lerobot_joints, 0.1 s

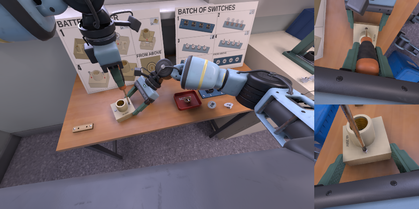R joints 108 21 -86 83 -56 56 -69, 495 72 26, -32 76 -57, 92 39 -1, 86. L joints 143 26 -92 100 -73 93 0, 491 81 184, -1 0 -100, -96 -27 1, 29. Torso joints 270. Camera 224 -9 427, 54 -7 -84, -13 -99 0
{"right_j1.pos": 107.6, "right_j2.pos": 20.7, "right_j3.pos": -86.4, "right_j4.pos": 82.6, "right_j5.pos": -55.5, "right_j6.pos": 55.7, "right_j7.pos": -69.1, "right_grip.pos": 78, "left_j1.pos": 142.9, "left_j2.pos": 25.8, "left_j3.pos": -92.0, "left_j4.pos": 100.3, "left_j5.pos": -72.9, "left_j6.pos": 92.6, "left_j7.pos": 0.3, "left_grip.pos": 26, "t1.pos": 269.9}

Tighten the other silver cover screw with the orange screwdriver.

{"right_j1.pos": 107.7, "right_j2.pos": 20.7, "right_j3.pos": -86.3, "right_j4.pos": 82.6, "right_j5.pos": -55.4, "right_j6.pos": 55.8, "right_j7.pos": -69.1, "right_grip.pos": 70, "left_j1.pos": 142.6, "left_j2.pos": 26.0, "left_j3.pos": -92.0, "left_j4.pos": 100.6, "left_j5.pos": -73.5, "left_j6.pos": 92.4, "left_j7.pos": -28.0, "left_grip.pos": 1, "t1.pos": 268.8}
